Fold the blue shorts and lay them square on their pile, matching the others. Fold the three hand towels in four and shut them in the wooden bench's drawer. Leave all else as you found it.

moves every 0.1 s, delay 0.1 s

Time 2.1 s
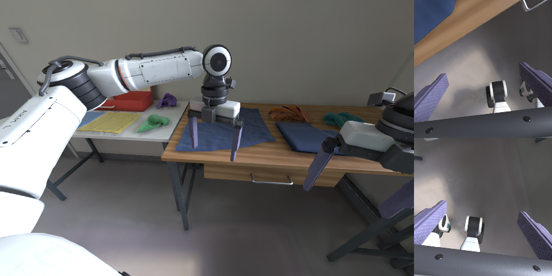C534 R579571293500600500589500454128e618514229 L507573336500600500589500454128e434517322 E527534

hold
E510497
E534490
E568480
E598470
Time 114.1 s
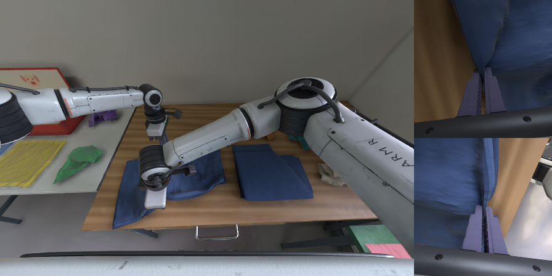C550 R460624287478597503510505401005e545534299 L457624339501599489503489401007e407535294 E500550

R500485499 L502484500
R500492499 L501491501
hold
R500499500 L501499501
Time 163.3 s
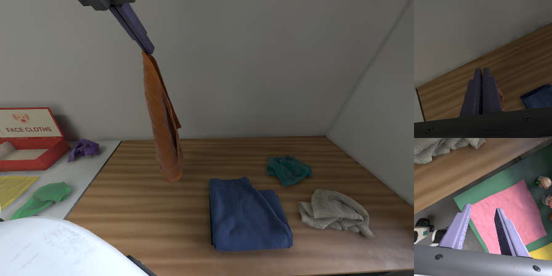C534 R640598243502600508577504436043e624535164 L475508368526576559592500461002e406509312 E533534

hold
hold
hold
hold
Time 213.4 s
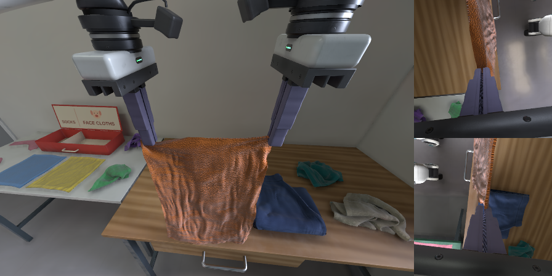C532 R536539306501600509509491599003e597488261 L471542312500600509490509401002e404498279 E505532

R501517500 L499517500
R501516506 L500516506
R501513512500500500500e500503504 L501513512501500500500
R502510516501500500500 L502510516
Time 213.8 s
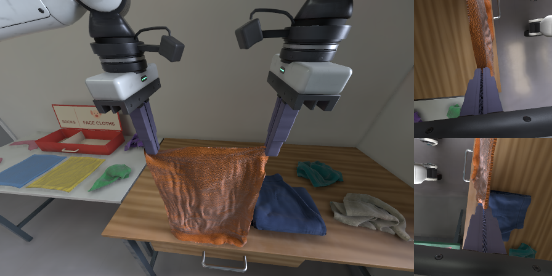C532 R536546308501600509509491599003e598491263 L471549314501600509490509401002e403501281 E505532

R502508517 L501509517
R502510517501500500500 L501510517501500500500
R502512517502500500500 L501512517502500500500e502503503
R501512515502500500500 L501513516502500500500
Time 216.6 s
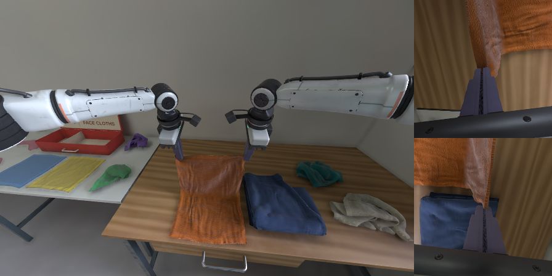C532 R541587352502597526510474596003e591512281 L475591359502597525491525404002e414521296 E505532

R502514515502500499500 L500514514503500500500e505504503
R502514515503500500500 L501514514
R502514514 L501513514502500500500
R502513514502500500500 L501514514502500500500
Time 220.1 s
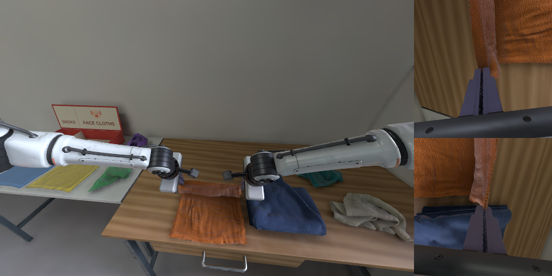C532 R540617340505586550508450586003e596520282 L474620348505586550492550414002e405533293 E505532

R499514484504500500500e508520501 L498512485504500500500
R500513484504500499500e507520501 L498512485504500500500
R499513484504500499500e502515502 L499513484504500499500
R499513484504500499500e498512503 L499513485504500499500
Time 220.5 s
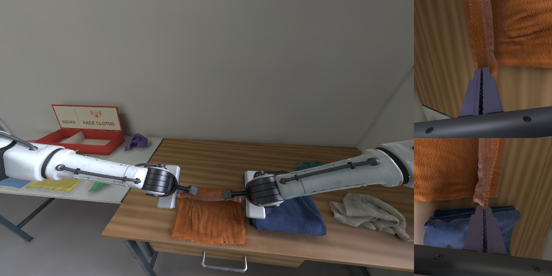C532 R539623333505583555508445583003e598528282 L474625342505583555492556417002e403538293 E505532

R499513484504500499500e498513503 L498513485504499500500
R499514484504500500500e497514503 L498512484504499500500
R498514484504500500500e500521502 L498512484504500500500
R498513484504500500500e503527500 L498512484504500500500
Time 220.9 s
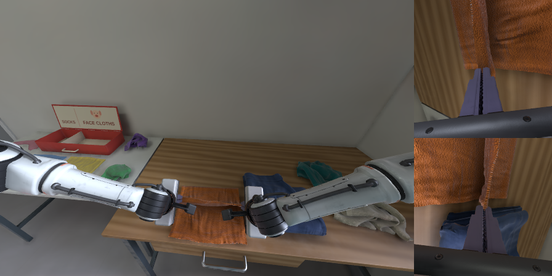C532 R539629326505580560508440579003e598535283 L473630335506580560494560421002e402543292 E505532

R499513484504500500500e501526500 L498513484504500500500e501509501
R499513484504500499500e498523501 L499513484504500500500e500516499
R498513484504500499500e498525499 L499512485504500500500e501520498
R499513484504500500500e500529497 L498512484504500500500e503517498
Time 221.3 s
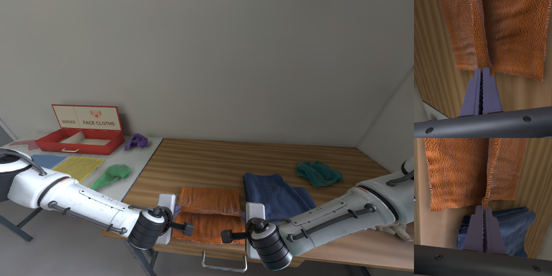C532 R538635319506576564507435576003e598546283 L473636328506576565494565424002e403550292 E505532

R499513484504500500500e499528496 L498512484504500500500
R499513483504500500500e499528495 L499512484504500500500
R498513483504500499500e499529493 L498512484503500500500e500522495
R499513484503500499500e498525494 L498512485503500500500e495524491
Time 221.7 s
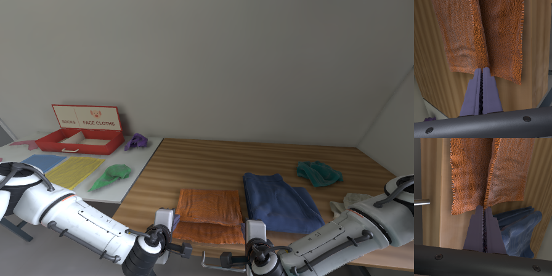C532 R537641312506572569507431572003e598558281 L472641321506572569494569428002e404558291 E505532

R499510488e496516497 L498509488e497519492
R500507491501500500500e496509499 L499506492502500500500e500511496
R500504495 L500503496
L500502498500500500500
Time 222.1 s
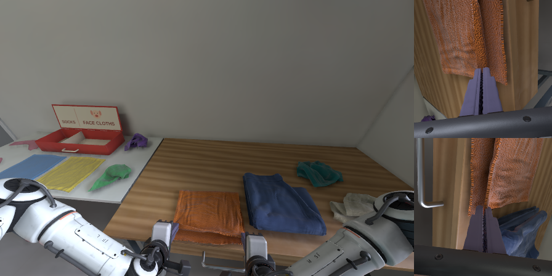C532 R537645307506571570507429570003e597563280 L471644316507570571494571430002e403563289 E505532

hold
hold
R500500499 L499501497
R500501496 L499501494
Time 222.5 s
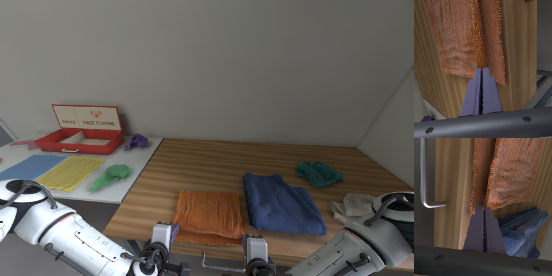C532 R537645307506571570507429570003e596563280 L471645316507570571494571430002e403564288 E505532

R500501495 L498502492
R501501496 L498502492499500501500
R501501497500500499500 L499501495
hold
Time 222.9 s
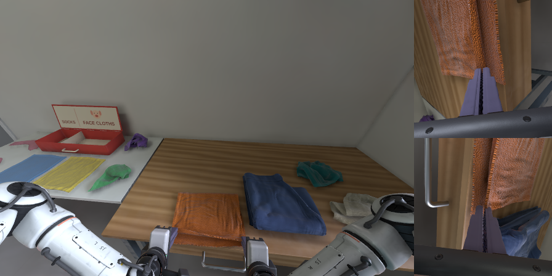C532 R537645305506571571506429570003e596564280 L471645313506571570493571430002e403565288 E505532

L500501500500500500500
hold
R500500500500501500510 L500501500500500500510
R500500500498501500505 L499501500497500500505
R500500500495500500507 L499501500495500500507
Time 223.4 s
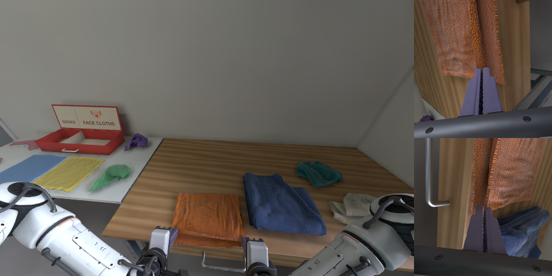C532 R537645305507571570507430571003e596564280 L471645313507571570493570429002e403564288 E505532

R500500500494500501500 L500500500494500500500
R500500500494500501500 L501501499493500501500
R499500500494500501507 L501501500493500501504
R499500499494500501508 L500501499494500500505
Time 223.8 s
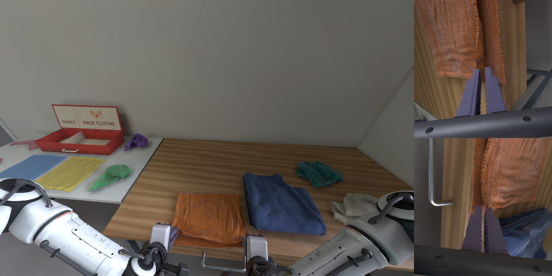C532 R537645305506577564507436577005e598561280 L471645313506577563493564423012e402561289 E505532

R500500499494500500500 L499501498494500500500
R500501497494500500510 L500502497493500501500
R500502496494500501500 L500502496493500501500
R499502495494500501500 L500502495494500500503
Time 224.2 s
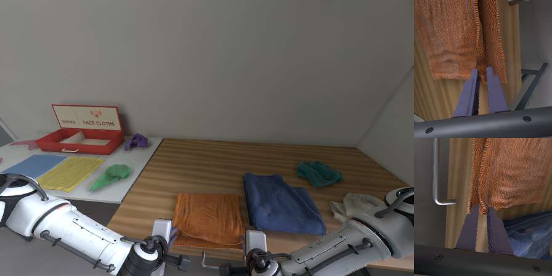C532 R537646304506582556508443582015e600558279 L471646312505583556492556418013e401558289 E505532

R499501494493500501500 L499502493494500500500e500492502
R499501494493500501503 L499503493493500501500e501492503
R500501494494500500500 L500503492493500501500
R499501493494500500500 L500503491493500500500
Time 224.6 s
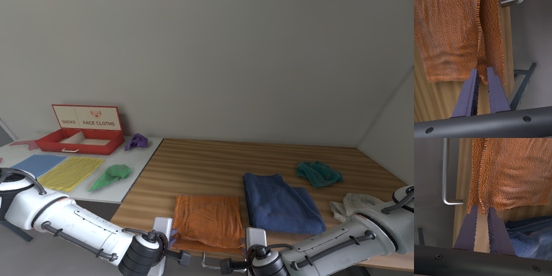C532 R537646301505588547509453588018e601556279 L471646309504588547492548412016e401555290 E505532

R499501493494500501500 L499502491493500500500
R499501492494500501500 L499502491493500501503
R499500491494500501500e500494501 L499502491494500501500
R499500490494500500500 L499501490494500501500
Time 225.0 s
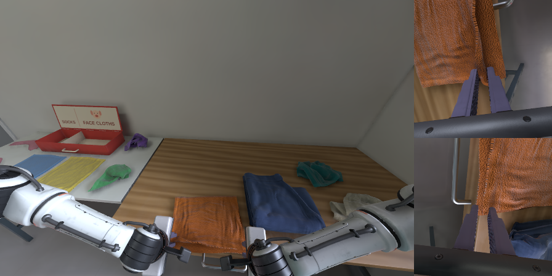C532 R536647298504592540509460591018e602554279 L470647306504592540492540409016e400554290 E505532

R499500490494500500500 L499500490493500500500
R499500491494500501500 L499500491494500500500
L499501494496500500497
R500500498
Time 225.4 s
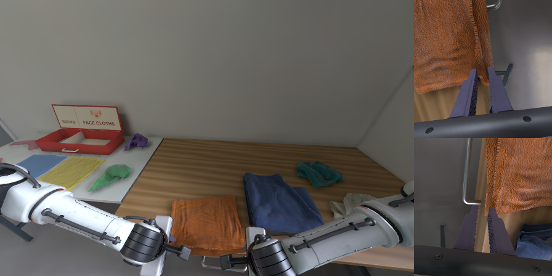C532 R536646294503595532509468594018e603553279 L470647301503595532492532406019e399552289 E505532

hold
L500500501500500500496
L500500501500500500509
hold
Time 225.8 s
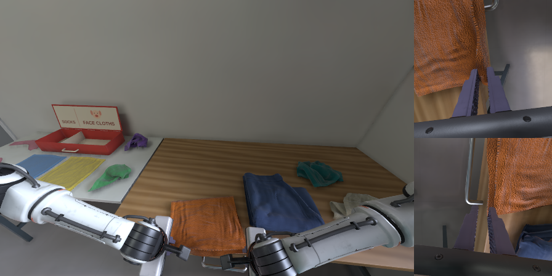C532 R536646294503595532509468594018e603553279 L470647301503595531492531405015e399552289 E505532

hold
hold
hold
hold
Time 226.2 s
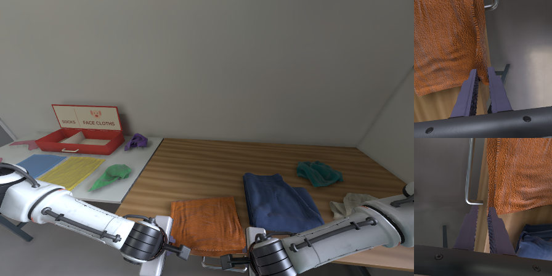C532 R536646294503595532509468594018e603553279 L470647301503595531492531405018e399552289 E505532

hold
hold
hold
hold
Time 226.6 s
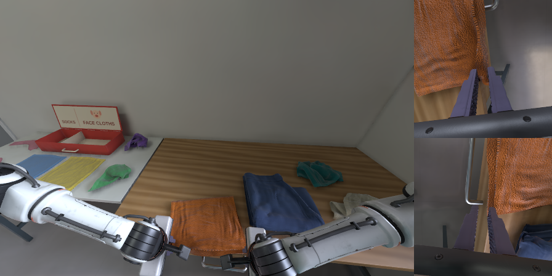C532 R536646294503595532509468594018e603553279 L470647301503595531492531405018e399552289 E505532

hold
R500500501499500500504
R500495502498503501500
R499489503496507502511
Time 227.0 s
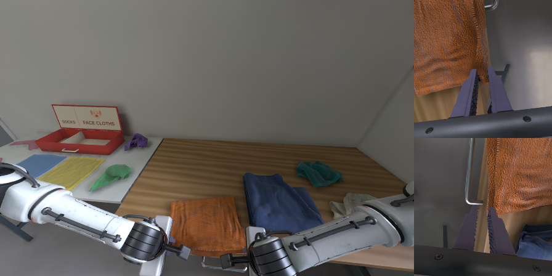C532 R536646294503595530511470595018e603552279 L470647301503595531492531405018e399552289 E505532

R498485504494511503500
R496483506493514504519
R494488509494515504500
R493495511495516503509
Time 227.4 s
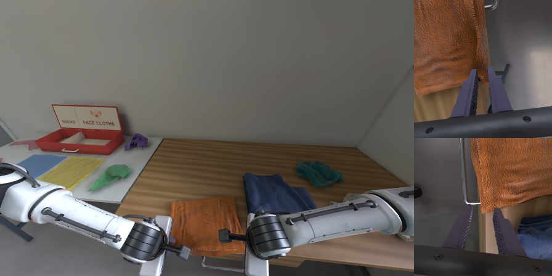C532 R534639297503598521531479593037e603549279 L470647301503595531492531405018e399552289 E505532

R491499512496517502500
R490500514498517502509
R489500515498517502500e487502507
R488499516498517502509e487502507
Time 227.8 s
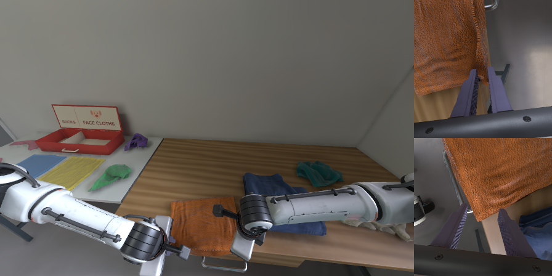C532 R530639303504599515555485583055e598551282 L470647301503595531492531405018e399552289 E505532

R487499517498516503500e485502507
R487500516498516502509e486505506
R486499517498517502500e484506506
R485500517497517502509e483506506 L500500500
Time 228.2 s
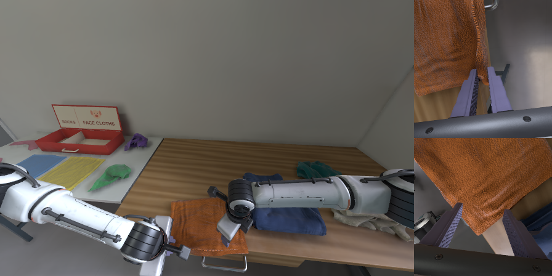C532 R524639310504599510574490566073e592553285 L470647301503595531492531405018e399552289 E505532

R484500518498517502500e483503506
R484500517498517502509
R484500516498517502500
R484500515498517502508
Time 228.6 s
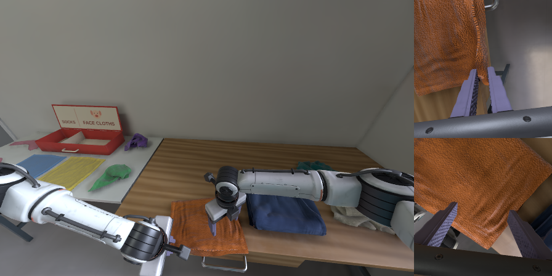C532 R517639317504600505589494545091e583555288 L470647301503595531492531405018e399552289 E505532

R484500515498516503500
R483500514498516503509
R483500512498517502500
R484502510498516502500
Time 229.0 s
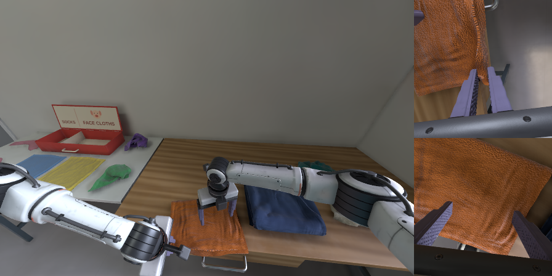C532 R510639323501600501598499521108e575557289 L470647301503595531492531405018e399552289 E505532

R485511509499511501500
R486521507500506501500
R489522505
R494517504501500500503
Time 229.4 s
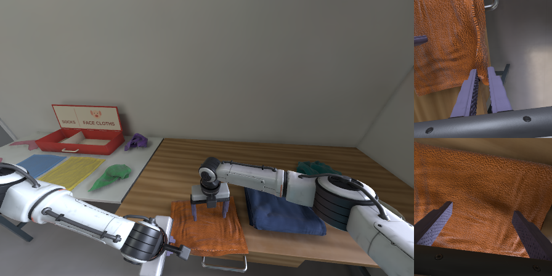C532 R504646326500600499600501510108e567562289 L470647301503595531492531405018e399552289 E505532

R498509502
R499503501
hold
hold
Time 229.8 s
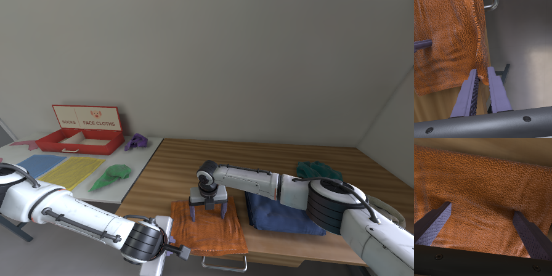C532 R503648327500600500599500510110e565563289 L470647301503595531492531405018e399552290 E505532

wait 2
L499500496497500501506
L497500492495500501512
L497500490494500501500
L497500490493501501500
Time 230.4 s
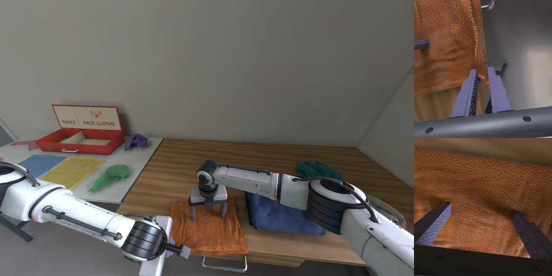C532 R503648327500600500599500510110e566563289 L469647299502597525491525404030e399551290 E505532

L497500490
L497501490
L497502490
L497502491
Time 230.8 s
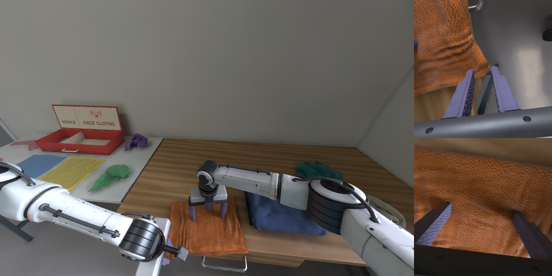C532 R503648327500600500599500510110e566563289 L468647295502598521490522403030e398552289 E505532

L497502491
L497502491e500500500
Re500498501 L497502490
L498501492
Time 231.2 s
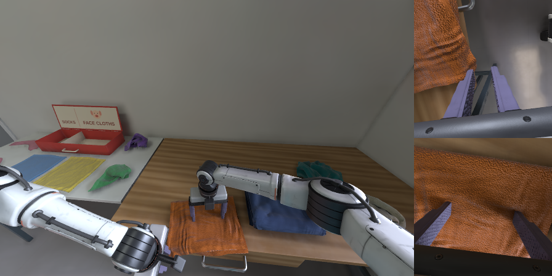C532 R503647327500600500599500510110e566562289 L467647290502598521490522403030e397552288 E505532

L499501495
hold
hold
hold
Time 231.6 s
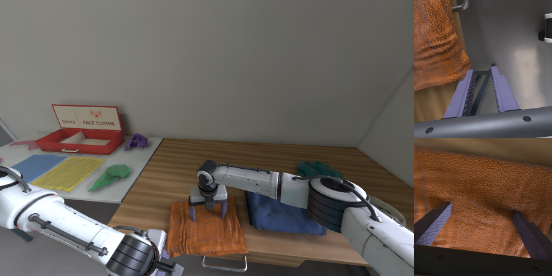C532 R503647327500600500599500510110e566562289 L466648289502598521490522403030e397552288 E505532

hold
hold
L500500501
hold
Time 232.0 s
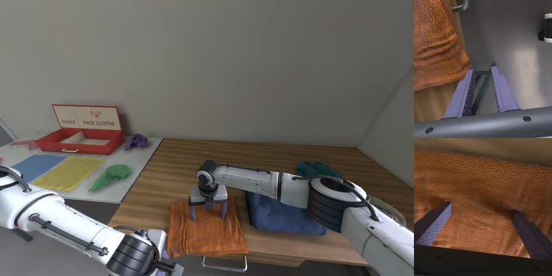C532 R503647327500600500599500510110e566562289 L466648289502598521490521403030e397552288 E505532

hold
hold
R500503502500501500500 L497499499498499500500
R501503504 L494497497
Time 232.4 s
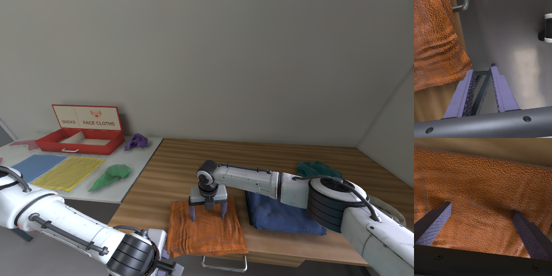C532 R503647327500600500600500510110e565562289 L466648289502598521491521403030e397552288 E505532

R502503506500502500500 L492495496497499500500
R503504508500503500500 L490494494496498501500
R504504510500504500500 L489493495496497500500
R504504511500504500500 L490492497496497500503
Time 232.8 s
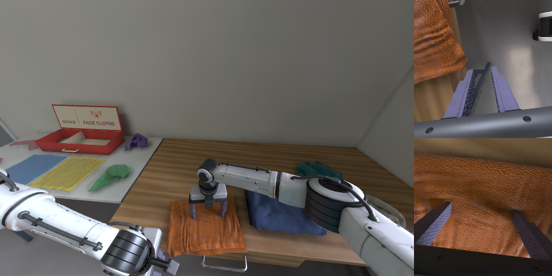C532 R503647330500600499600500506110e564562289 L462645286501599516493516402030e392549285 E505532

R504504510501504500500 L491490500496496500500
R504504509501503500500 L492489502496494500500
R504504509500503500500 L493489503497493500500
R504504509500503500500 L493489503497494500500
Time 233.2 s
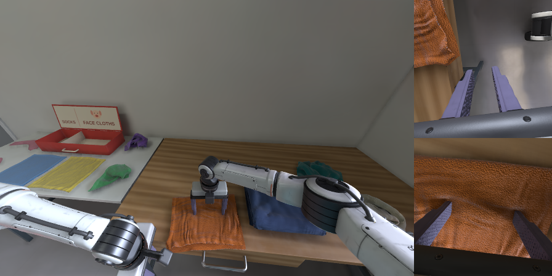C532 R504647333499600500600501501110e562562289 L459641286500599511500511401033e388545282 E505532

R504504509 L493488504497494500500
R504504509501502500500 L493488504497494500504
R504504508501503500500 L493489503497494500500
R504504508500503500500 L493489503497494500500
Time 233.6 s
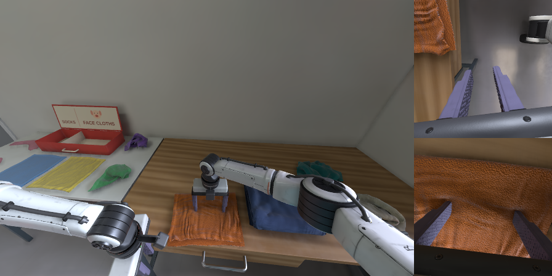C532 R505647337499600500600501497110e561562289 L456635288500600507510507401037e385542279 E505532

R503504508500502500500 L494488503497493500500
R503504507500502500500 L494488503497493500500
R504504508501502500500 L493488504497494500500
R504504508501502500500 L494489503497495500503
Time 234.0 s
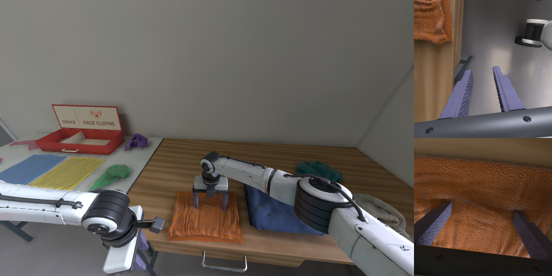C532 R506647339499600499600501493110e559562289 L453630289500600502520502402037e382539275 E505532

R503504507500502500500 L495492502498495500500
R503504505 L497494502499497500500
L498497502499498500500
R502504502501501500500
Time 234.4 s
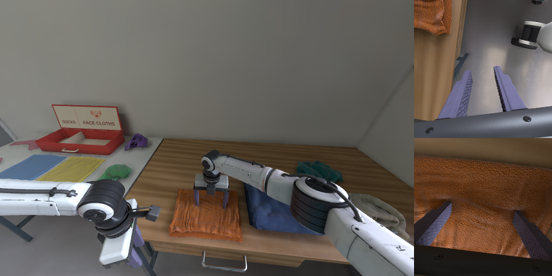C532 R507647341499600499600501491110e557562289 L451626290500600500525500403040e380538274 E505532

hold
hold
hold
hold
R504494501 L497496503500497500500
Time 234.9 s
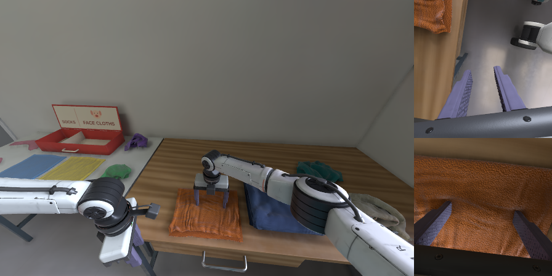C532 R507647341499600500600500490110e557562289 L451626290500600499526499403040e380538274 E505532

R507482501501500499503 L493491506500493500500e495493493
R513470501e521481505 L491486508501490500500
R518462500501499500504 L490484508501489500500
R525463499501499500500 L490485508500491500500
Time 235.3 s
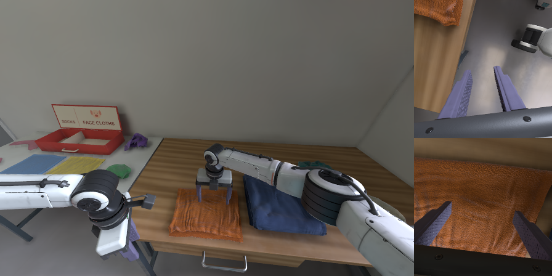C532 R512636341500600501600500491111e566555291 L447621292500600500539500408040e378536269 E505532

R529467497501500500505 L491488508500493500500
R533470497501501500500 L493490507500494500500
R536473496502500500500 L494491506500494501500
R537476495e537486491 L494492506500494501500
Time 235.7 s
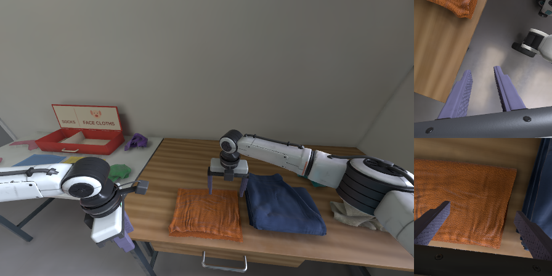C532 R526622340500600504600500491116e583549289 L444616296500600500548500412040e376534266 E505532

R539478494501500499504e537485488 L493492506500495500500
R540480492501500499500e536487486 L491491507500495500500
R540483490501500499500e537491482 L489490508500494500500
R541487489501500500500e536493480 L487488511500492500500
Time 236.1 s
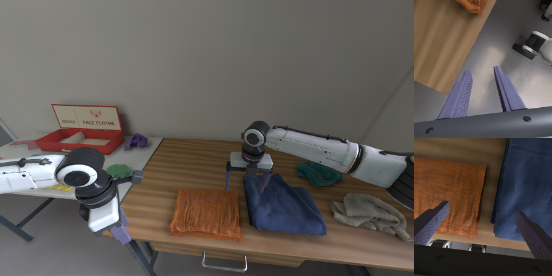C532 R543614337501600507600500491120e599544282 L440612299500600500555500417040e374534264 E505532

R542492487e535495478 L483488513500491500500
R541494485 L478486516500490500500
R539495483 L477485516500490500500
R532497486 L482488513500493501500e497494494
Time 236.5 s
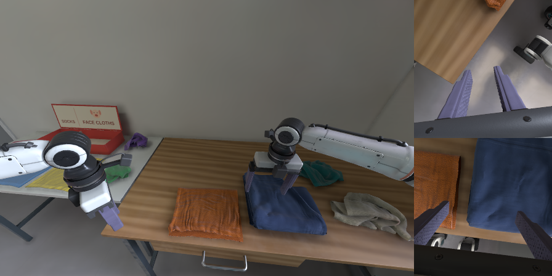C532 R561609330500600508600500491120e614541272 L431605305501600500567500426040e372533259 E505532

R522499491 L488493509500495501500
R511500496 L494497505
hold
L499500500
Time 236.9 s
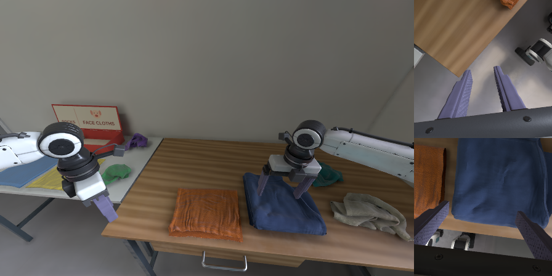C532 R567610328500600507600500491120e618541268 L428604308500600500570500429040e371532258 E505532

hold
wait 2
B500500498
B500500493
B501500485
